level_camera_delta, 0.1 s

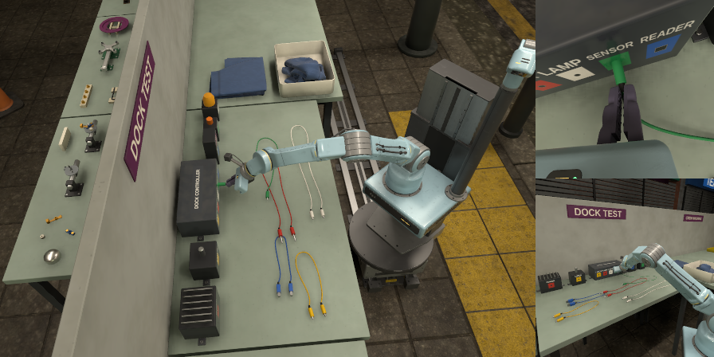R -205 1244 1007, -76 65 2, 3 0 100, 4. Base. Camera 1297, -4 77 63, 100 5 0

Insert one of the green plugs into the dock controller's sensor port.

R486501499500500502496 B500500500
